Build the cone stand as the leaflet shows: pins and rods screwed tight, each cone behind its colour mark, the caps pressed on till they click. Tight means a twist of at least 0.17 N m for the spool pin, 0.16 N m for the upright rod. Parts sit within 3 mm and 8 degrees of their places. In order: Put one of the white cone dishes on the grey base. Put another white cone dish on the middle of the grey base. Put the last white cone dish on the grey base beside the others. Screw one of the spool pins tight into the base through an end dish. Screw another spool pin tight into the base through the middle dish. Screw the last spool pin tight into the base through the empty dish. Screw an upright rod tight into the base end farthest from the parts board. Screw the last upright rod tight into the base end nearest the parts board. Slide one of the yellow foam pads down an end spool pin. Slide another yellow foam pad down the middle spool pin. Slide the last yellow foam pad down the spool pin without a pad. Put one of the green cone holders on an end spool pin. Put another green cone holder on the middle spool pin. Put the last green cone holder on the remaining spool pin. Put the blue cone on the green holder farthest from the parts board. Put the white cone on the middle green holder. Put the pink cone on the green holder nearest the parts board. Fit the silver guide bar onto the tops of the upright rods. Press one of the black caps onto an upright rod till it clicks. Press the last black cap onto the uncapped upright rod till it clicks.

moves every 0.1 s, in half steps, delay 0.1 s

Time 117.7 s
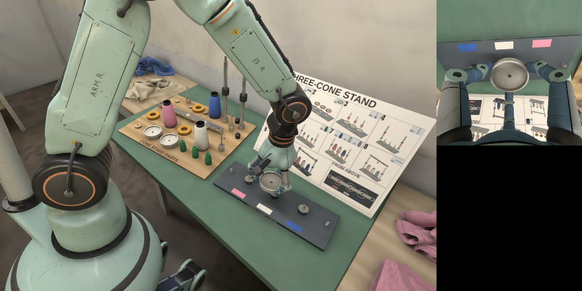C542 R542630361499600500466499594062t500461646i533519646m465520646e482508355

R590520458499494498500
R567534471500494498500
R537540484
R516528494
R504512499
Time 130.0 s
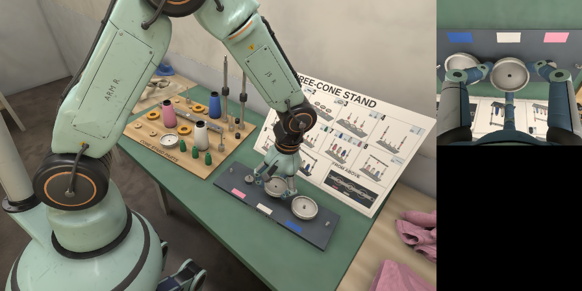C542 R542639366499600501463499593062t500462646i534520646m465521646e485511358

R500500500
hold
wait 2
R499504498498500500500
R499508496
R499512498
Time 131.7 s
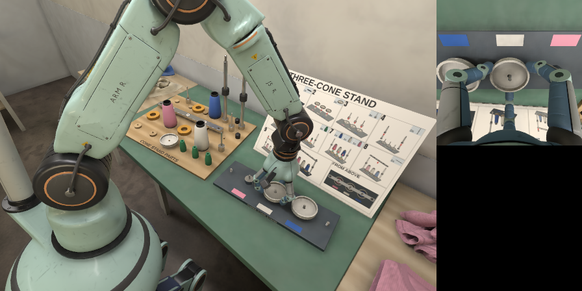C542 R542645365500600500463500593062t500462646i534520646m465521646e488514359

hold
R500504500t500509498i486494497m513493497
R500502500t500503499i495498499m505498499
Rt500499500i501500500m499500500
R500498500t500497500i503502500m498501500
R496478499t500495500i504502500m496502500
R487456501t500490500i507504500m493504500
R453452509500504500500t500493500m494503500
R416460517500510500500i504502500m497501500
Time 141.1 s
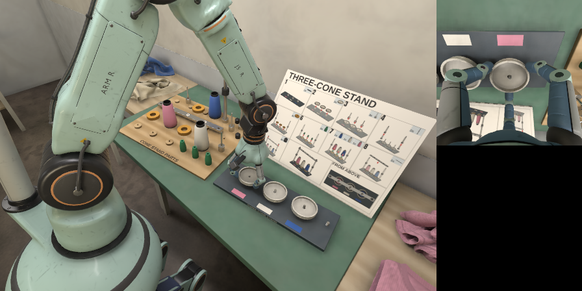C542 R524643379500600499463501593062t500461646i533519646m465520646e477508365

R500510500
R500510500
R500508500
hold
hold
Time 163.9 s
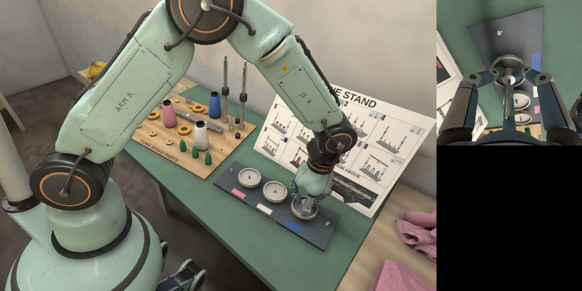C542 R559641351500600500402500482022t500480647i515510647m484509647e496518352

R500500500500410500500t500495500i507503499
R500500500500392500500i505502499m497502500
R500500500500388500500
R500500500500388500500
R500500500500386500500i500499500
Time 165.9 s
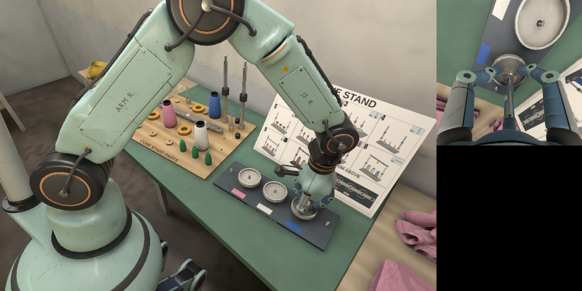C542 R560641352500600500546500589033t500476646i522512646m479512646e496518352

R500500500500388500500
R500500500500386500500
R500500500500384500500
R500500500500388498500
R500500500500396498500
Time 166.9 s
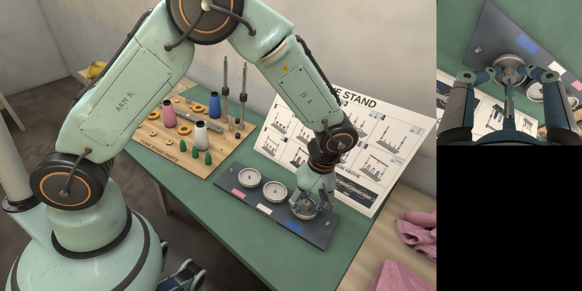C542 R559641352500600500417500555033t500476646i522512646m479512646e496518352

hold
R500502500
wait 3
R500500500500502500500t500504500i496498500m504498500
R500500500500504500500
R500500500500504500500t500504500m504498500
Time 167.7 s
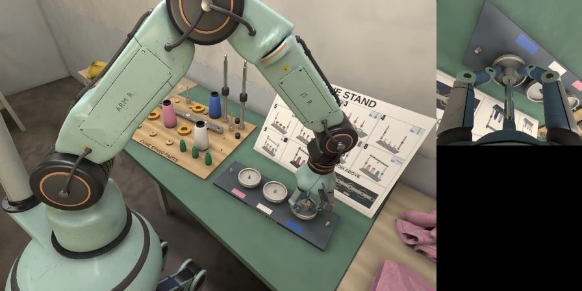C542 R559641352500600500417500556031t500477646i521512646m479512646e496518352

R500500500500504500500t500504500i496498500m504498500
R500500500500504500500t500504500m504498500
R500500500500512500500t500504500i496498500m504498500
R500500500500550500500t500499500i499499500m501500500
R498500500500590502500t500506497i493496496m508495495
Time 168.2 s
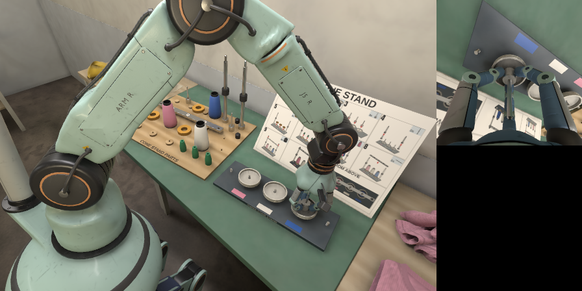C542 R559641352500600500421500561021t500482647i516509647m484509647e496518352

R498502500500610502500t500512494i484492491m516489490
R500502500500612500500t500517491i479490487m521485486
R500500500500610500500
R500498500500612500500i480491489
R500498500500612500500m520486487
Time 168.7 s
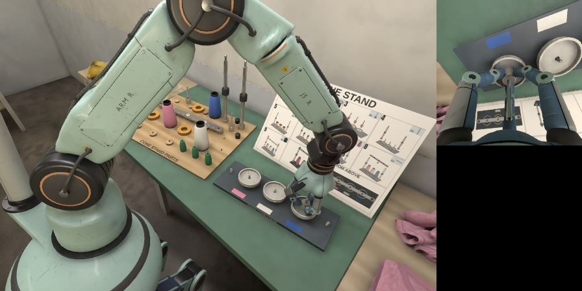C542 R559642352500600500515500599017t500483645i515507645m486509646e496518352

R500498500500612500500
R500498500500614502500
R500498500501612502500
R498498500502614500500
R498498500500612500500
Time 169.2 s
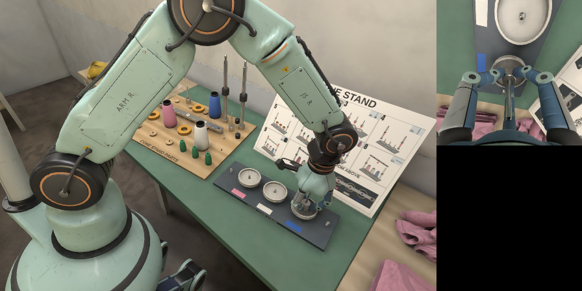C542 R559642352500600500593500536017t500483645i515507645m486509646e496518352

R500500500500612500500i480492489m519485487
R500500500500614500500
R498498500500614500500
R498498500500614500500
R498498500502612500500
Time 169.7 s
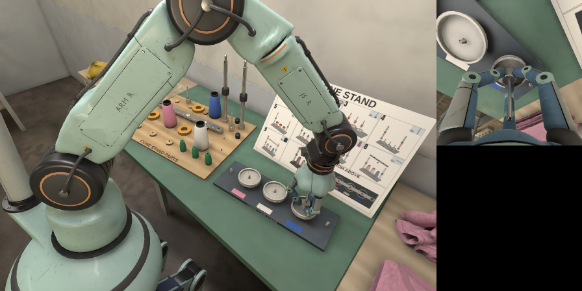C542 R559642352500600500583500444017t500483645i515508646m485509646e496518352

R498498500502614500500
R498500500500612502500
R498500500500610502500
R498498500500614500500
R498498500500614500500
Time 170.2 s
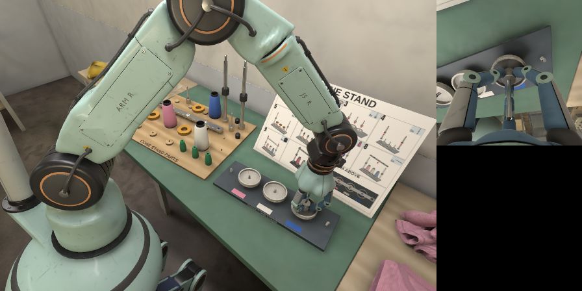C542 R559642351500600500483500401017t500483645i515508646m485509646e496518352

R498500500500612500500
R498500500500614500500
R498498500500612500500
R498498501500604500500
R500500502500568500500
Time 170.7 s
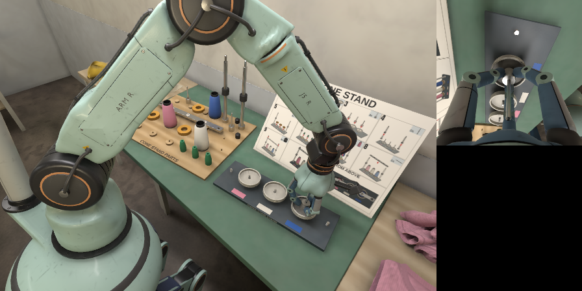C542 R559642351500600500406500466017t500483646i514507645m485508646e496518352

hold
R500498500
R500498500500500500500
hold
Rt500512495i485495492m515488491
R500498500500498500500t500504499i495498498m505496498
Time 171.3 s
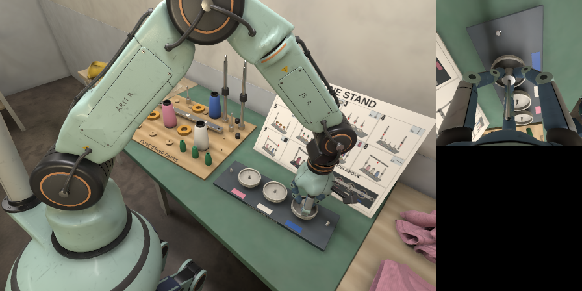C542 R559642351500600500401500486017t500483646i514508645m485508646e496518352

R500498500500496500500t500499500i501500500m499501500
R500500502500494500500t500497500i503501500m498502500
R500500502500488500500t500496499i504502499m496502499
R500500500500450500500i503502500
R500500498500410500500
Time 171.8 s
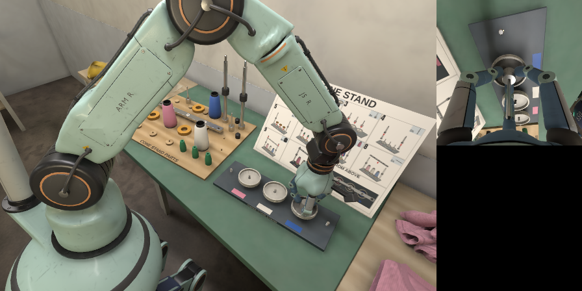C542 R559642352500600500403500475025t500479646i518509645m482510646e496518352

R500500498500392500500t500498501i502502501m498501501
R500500500500388500500
R500500500500386498500t500498501i502502501m499501501
R500500500500386498500
R500500500500388500500i501501500
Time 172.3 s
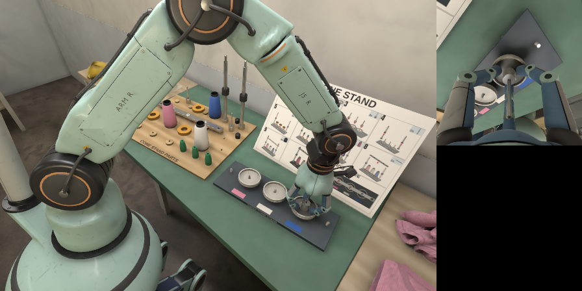C542 R559642351501600500480500402032t500476647i521512647m479512647e496518352

R500500500500386500500
R500500500500386500500
R500500500500388500500
R500500500500386500500
R500500500500386500500
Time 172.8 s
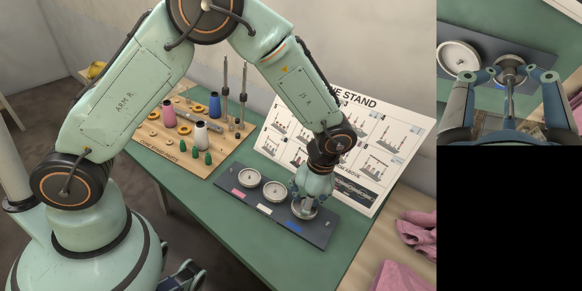C542 R559642351500600500576500435032t500476647i521512646m479512647e496518352

R500500500500386500500
R500500500500388500500
R500500500500388500500
R500500500500388500500
R500500500500388500500
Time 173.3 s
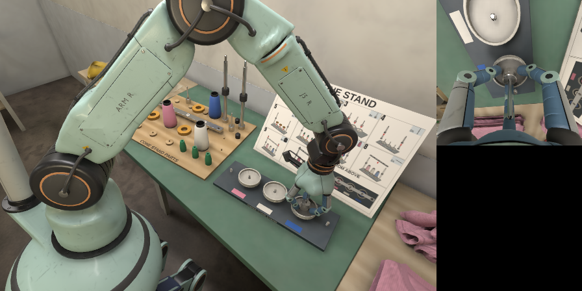C542 R559642351500600500594500534032t500476647i521512646m479512647e496518352

R500500502500386500500
R500500502500388500500
R500500500500386500500
R500500500500388500500
R500500500500388498500
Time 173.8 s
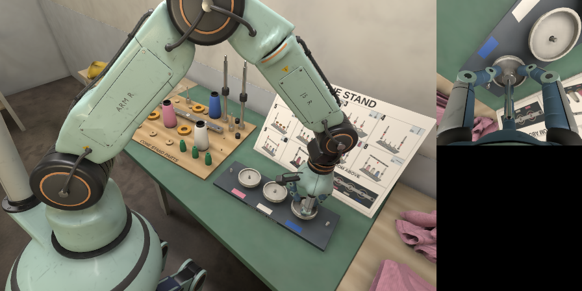C542 R559642352499600500526500596032t500476647i521512646m479512647e496519352

R500500500500386498500
R500500500500388500500
R500500500500388500500
R500500500500396500500
R498500500500436500500
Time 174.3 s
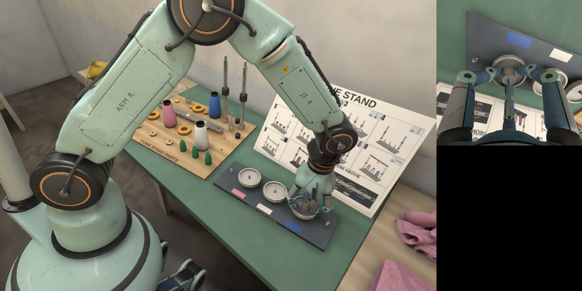C542 R559642352499600500423500564032t500476647i521512646m479512647e496519352

R498500500500476500500
R500500500
hold
Rt500505500i496498500m505497500
R500500500500504498500
Rt500505500i496498500m505497500
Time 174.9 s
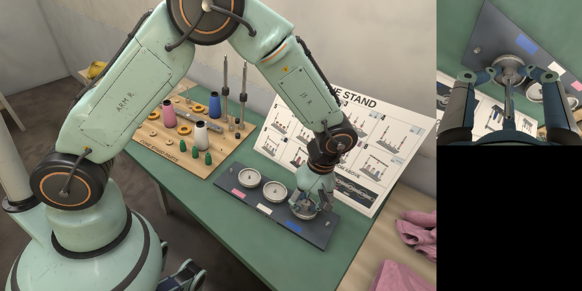C542 R559642352499600500417500555031t500477647i520512646m480511647e496518352

R500500500500504500500t500505500i496497500m505497500
R500500500500506500500t500501500i496497500m505497500
R500500500500506500500i496497500m501500499
R500502500500512500500t500505498i496498498m506496497
R500502500500550500500t500513495i488494493m514492492
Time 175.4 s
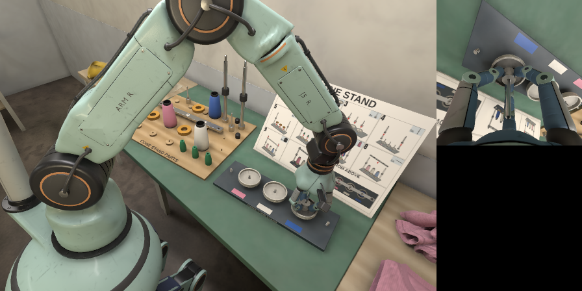C542 R559641352500600500419500559021t500480647i516509647m485509648e496518352

R502500500500590500500t500515493i485492491m517490490
R502500500500606502500t500515493i485491491m517489490
R500500500500612502500t500516492i483490489m518487488
R500500500500614500500t500517491i481489488m520486487
R500500500500614500500t500518491i480488487m521486486
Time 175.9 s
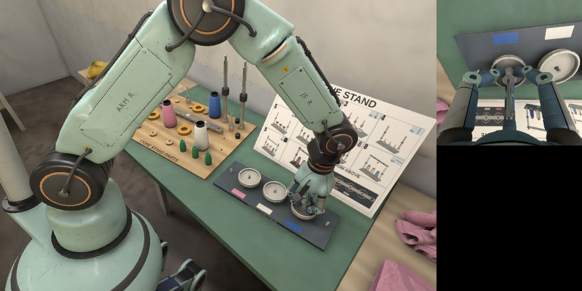C542 R559642352500600500494500600017t500483647i515508646m487509647e496519352

R500500498500614500500
R500500498500614500500m520486486
R500498500500610500500
R500498500500612502500
R500500500501612502500
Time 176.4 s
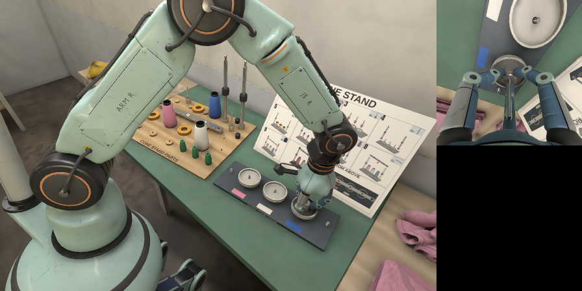C542 R559642352500600499578500563017t500483646i515508646m487509646e496519352

R500500500500614500500
R500498500500614500500
R500498500500614500500
R500500500500612500500
R500498500500614500500m519485487
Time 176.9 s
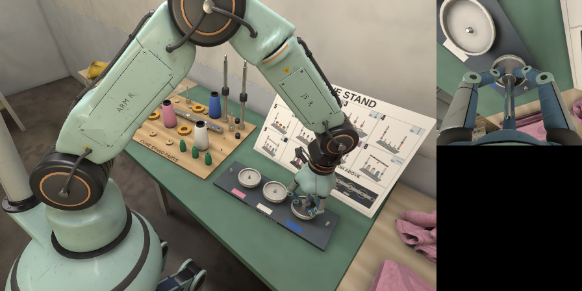C542 R559642351499600500589501454017t500483647i515508646m487508646e496519352

R500498500500614500500
R500500500500614500500
R500500500500614500500
R500498500500610500500
R500498500500612500500
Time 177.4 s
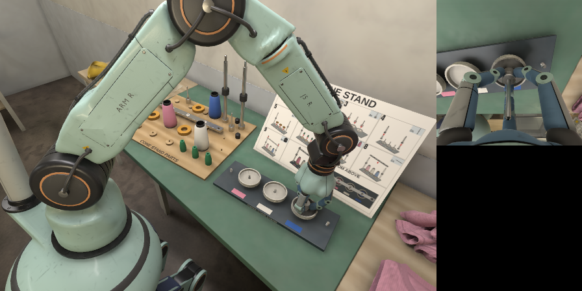C542 R559642351500600501503501400017t500483647i514508646m486508646e496519352

R502500500500614500500
R502500500500612500500
R502498500500610500500
R502500500500614500500
R502500500500606500500
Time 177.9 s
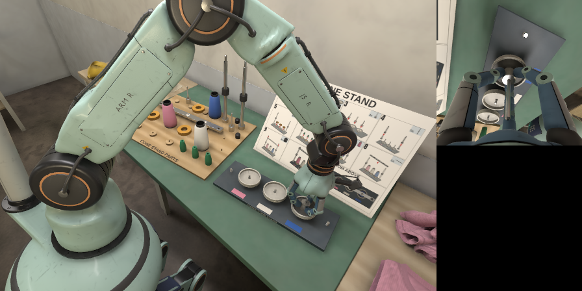C542 R559642351500600501414501448017t500483647i514509646m486508647e496518352

R500498500498566500500
hold
hold
Rt500513494i487491492m513488492
Rt500510495i490493494m510491494
R502500499500498500500t500503498i496498498m504497498
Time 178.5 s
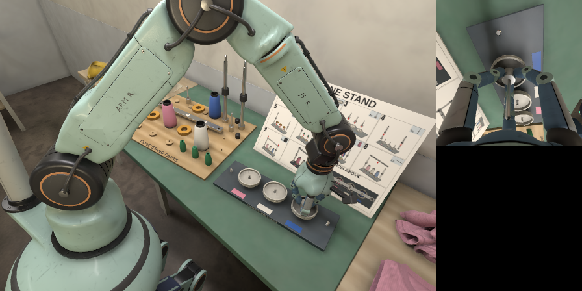C542 R559642352501600500401501486017t500483647i514509646m486508647e496518352

R502500499500496500500t500499500i501500500m500501500
R500500500500496500500t500497500i502501500m498501500
R500500500500488500500t500495500i504502500m496502500
R500500500500450500500t500494500i506503500m494503499
R500500498500410500500t500496500i505502500
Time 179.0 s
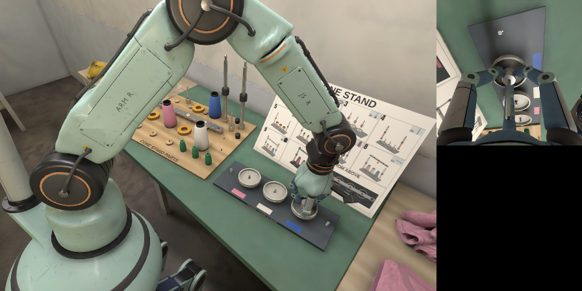C542 R559642351501600500403501475026t500478647i518511646m483510647e496518352

R500500498500394500500i503501500
R500500500500388500500
R500500500500386500500
R500500500500386500500
R500500500500388500500
